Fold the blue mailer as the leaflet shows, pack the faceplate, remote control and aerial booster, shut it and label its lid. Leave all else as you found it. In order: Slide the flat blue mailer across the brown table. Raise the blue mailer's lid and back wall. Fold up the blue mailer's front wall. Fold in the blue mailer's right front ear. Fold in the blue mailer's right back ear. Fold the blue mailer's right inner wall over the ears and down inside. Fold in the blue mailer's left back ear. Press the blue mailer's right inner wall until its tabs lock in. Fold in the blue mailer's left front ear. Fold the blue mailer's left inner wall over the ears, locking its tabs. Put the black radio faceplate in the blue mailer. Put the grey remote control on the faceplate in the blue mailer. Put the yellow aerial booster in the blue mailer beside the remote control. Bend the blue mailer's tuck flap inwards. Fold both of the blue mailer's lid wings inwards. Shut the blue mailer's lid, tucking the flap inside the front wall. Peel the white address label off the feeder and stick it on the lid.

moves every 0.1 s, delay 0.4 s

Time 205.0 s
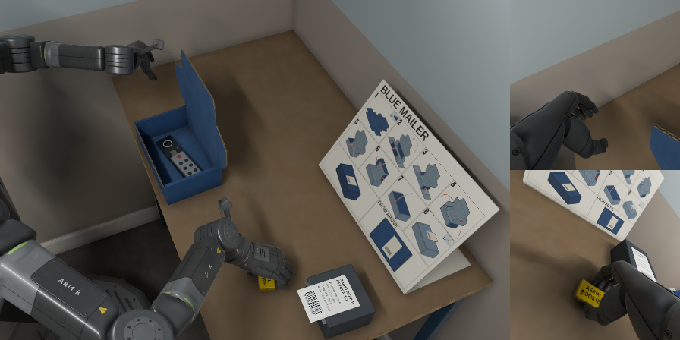C551 R509767382500600500600500507041t515520624i521575625m504575625r487575622l473577609e458690311 L426738531526592528530520407052t515487624i521420626m504420625r487420621l472418609e345709511

Rt501515496i500492498m500495499
Rr501497499
R499497500t500515496i499491498m500495499r501496499l500497500
R499495500t500515497
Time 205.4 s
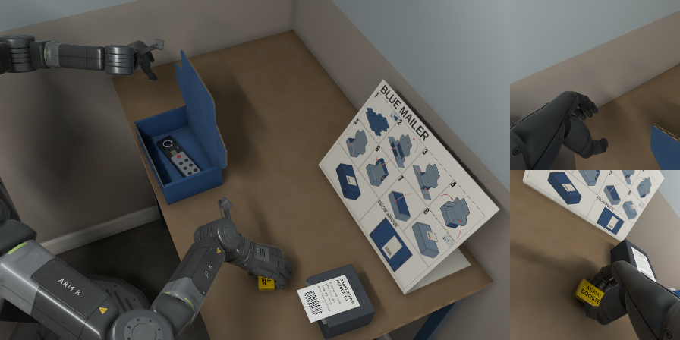C551 R509767382500600500600500507035t515523624i521573625m504574625r487573622l472575609e458690311 L426738531526592528530520407052t515487624i521420626m504420625r487420621l472418609e345709511

R499484500r500497499
R498468500
R499456500
R499451500
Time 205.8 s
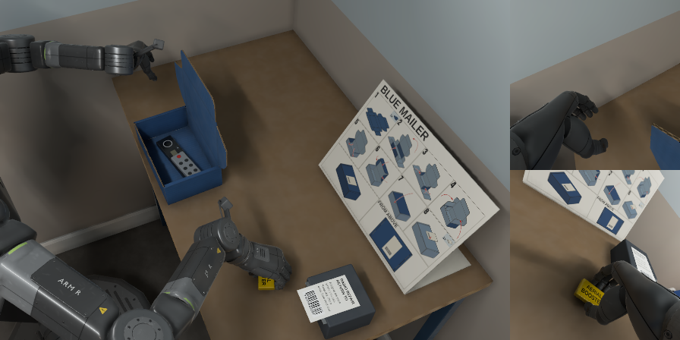C551 R509766382500600500600500507033t516524624i521573625m504573625r488572622l472571609e458690311 L426738531526592528530520407052t515487624i521420626m504420625r487420621l472418609e345709511

R498456501
R499465501
R499479501
R499490500
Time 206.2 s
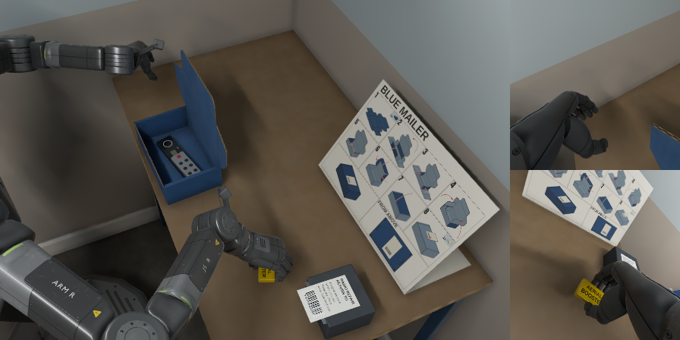C551 R509751382500600500600500507033t516524624i520573625m504572625r487571621l472570609e457685307 L426738531526592528530520407052t515487624i521420626m504420625r487420621l472418609e345709511

hold
hold
hold
R491498506500497499500
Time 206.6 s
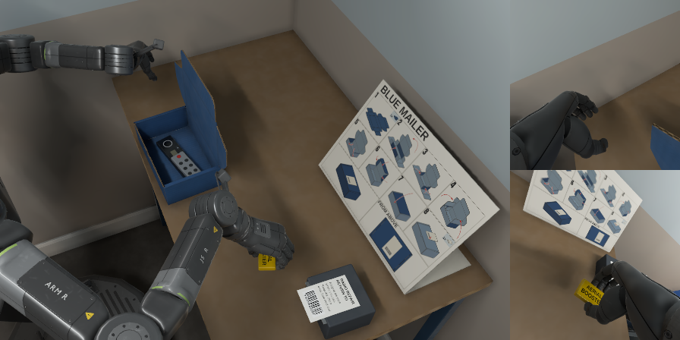C551 R509742382500600500600500507033t516524624i520573625m504572625r487571621l472570609e457682306 L426738531526592528530520407052t515487624i521420626m504420625r487420621l472418609e345709511

R481497515500493499500t499515496r500498500
R469496525500488500500e503499504
R461495532500484500500e505500508
R457495536500482500500e507501511
R456496537500482500500e508505514
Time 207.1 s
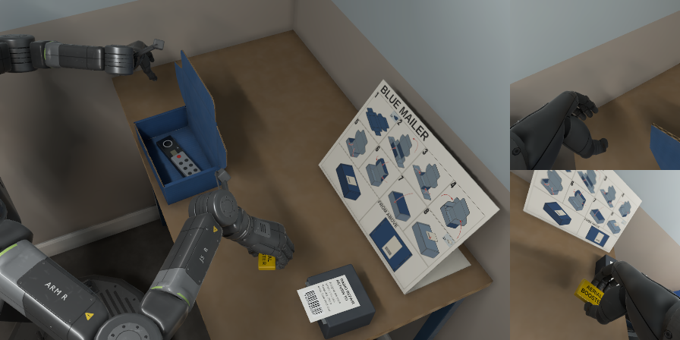C551 R508742382500600500600500508033t516524624i520573625m504572625r487571621l472570609e457682306 L426738531526592528530520407052t515487624i521420626m504420625r487420621l472418609e345709511

R456495537500483500500
R457495536500483500500
R458496538500485501500
R461496540500487501500
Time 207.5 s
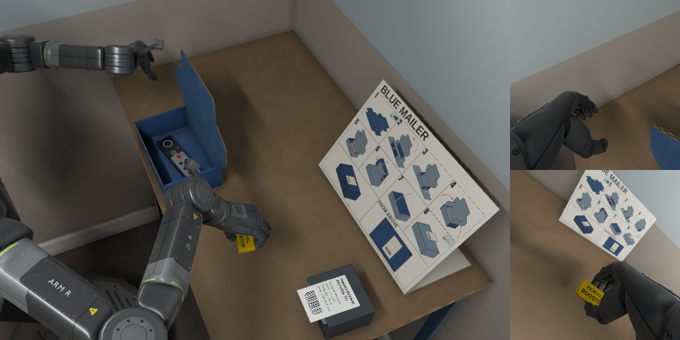C551 R494740394500600500596500528033t515524624i520573625m504572625r487572622l472570609e458682309 L426738531526592528530520407052t515487624i521420626m504420625r487420621l472418609e345709511

R465497543500491500500
R469497546501494500500e513511548
R472499548501496500500e511509554
R475499549500496500500
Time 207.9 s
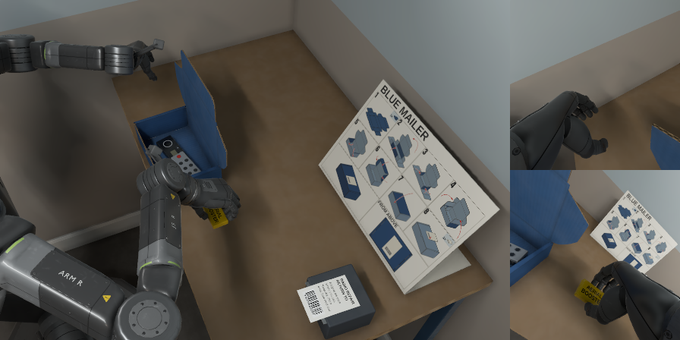C551 R477739409500600500587500550033t515524624i520573625m504572625r487572622l472570609e462686318 L426738531526592528530520407052t515487624i521420626m504420625r487420621l472418609e345709511

R476500550500494500500
R477500550500491500500
R477501550501488500500e497504549
R477501550501486500500t498515496i501492499m501496499e496501545
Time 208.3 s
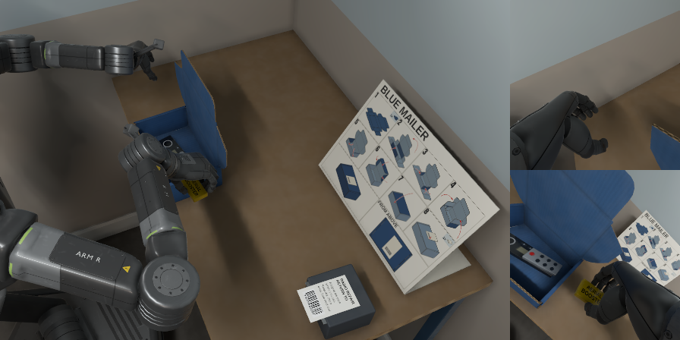C551 R463739430500600500581500559033t515524624i520573625m504572625r487572622l472570609e468691342 L426738531526592528530520407052t515487624i521420626m504420625r487420621l472418609e345709511

R478501550501485500500e493501545
R478502550500485500500e491501543
R479503548501486500500e488501542
R481506544501487500500e487502537
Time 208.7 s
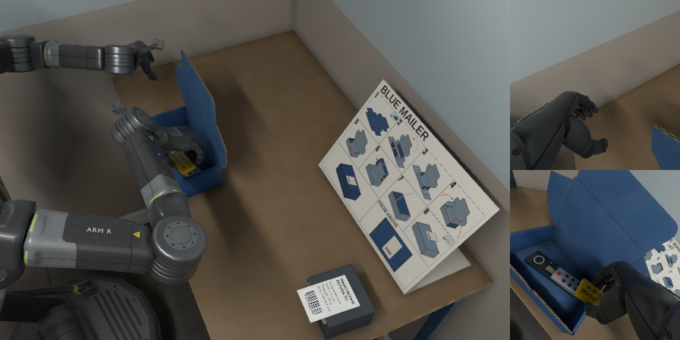C551 R453739451500600500572500569033t515524624i520573625m504572625r487572622l472570609e467693363 L426738531526592528530520407052t515487624i521420626m504420625r487420621l472418609e345709511

R485515534501490500500
R491524524501493500500
R498534512501496500500t500515496r500496499
R501538504
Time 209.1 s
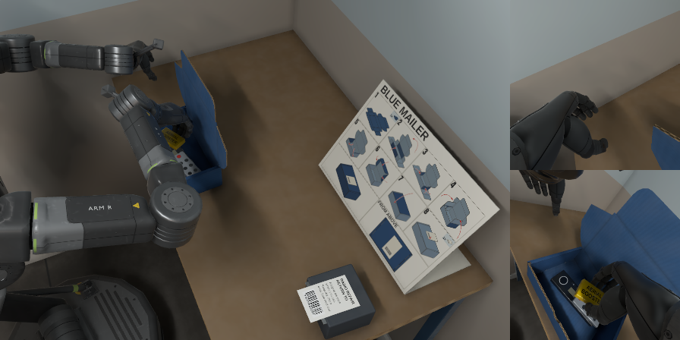C551 R444741471500600500556501583033t514524624i522572625m504573625r487572622l472570609e462694379 L426738531526592528530520407052t515487624i521420626m504420625r487420621l472418609e345709511

R502534499
R501525499t500511497i500494499m500497499r500497499e495510500
R501513499t500504500i500498500m500499500r500499500
R500504499t500499500i500501500m500501500r500501500l500501500
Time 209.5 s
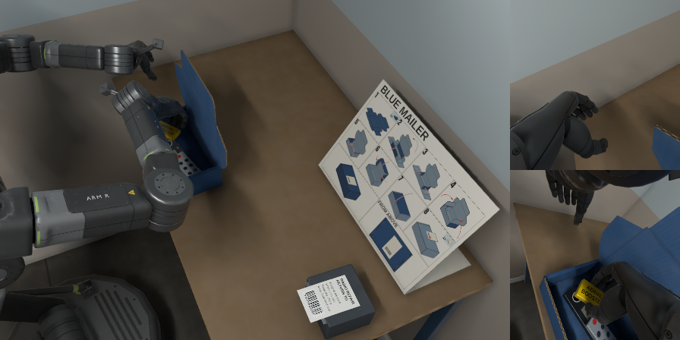C551 R441752480500600500549501587033t514524624i522572625m504573625r487572622l472570609e458700384 L426738531526592528530520407052t515487624i521420626m504420625r487420621l472418609e345709511

R500501498t500499500i500502500m500502500r500502500l500502500
hold
hold
Rt500498500i500502500m500502500r500503500l500503500
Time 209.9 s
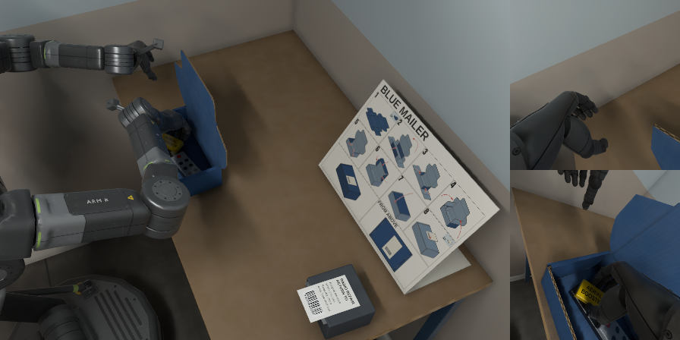C551 R442761481500600500548500588035t514523624i522573625m504573625r487572622l472570609e456703384 L426738531526592528530520407052t515487624i521420626m504420625r487420621l472418609e345709511

Rt500497500i500503500l500503500
Rt500496500i500502500m500501500r500503500l500504500
Rl500505500
Rt501496500i499501500m500501500r500502500l500506500
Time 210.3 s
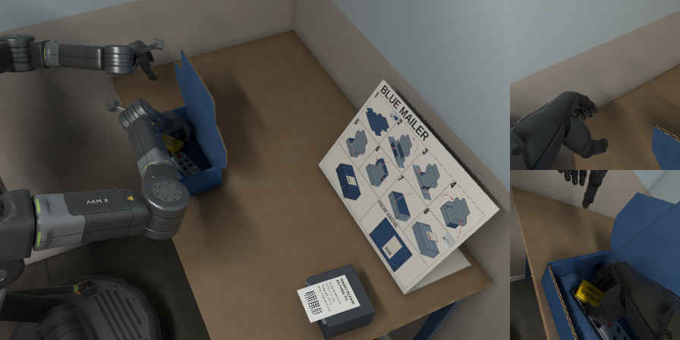C551 R442762480500600500549500587041t514520624i522577625m504576625r487577622l472574609e456703384 L426738531526592528530520407052t515487624i521420626m504420625r487420621l472418609e345709511

hold
hold
Rm500501500r501500500
hold
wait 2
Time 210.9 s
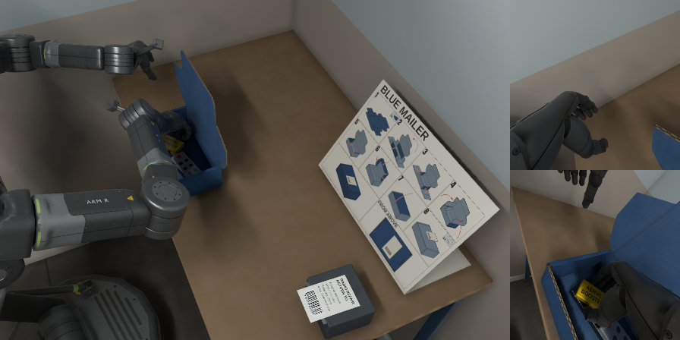C551 R442761480500600500549500587046t515516624i521578625m504577625r487578622l472580609e456703384 L426738531526592528530520407052t515487624i521420626m504420625r487420621l472418609e345709511

hold
R500499498
R500499497
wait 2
R500499499
hold
R499493499
R498484498
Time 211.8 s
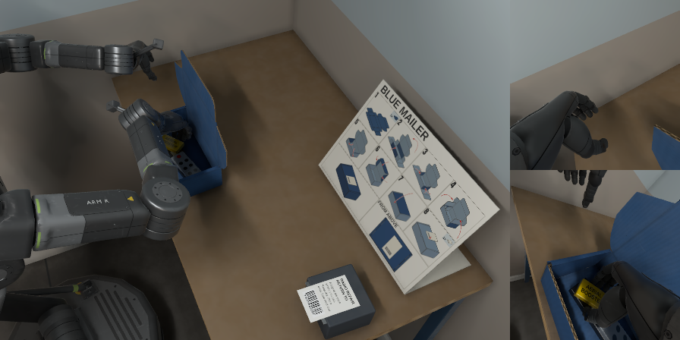C551 R442762480500600500549500587047t515516624i521578625m504578625r488578622l472580609e457703384 L426738531526592528530520407052t515487624i521420626m504420625r487420621l472418609e345709511

R498471497
R497459495
R499455488500501499500t500499500i500501500m500501500r500501500l500501500
R503461479500503499500e513480488
R508474467499505500500t500498500i500502500m500502500r500502500l500502500e515485476
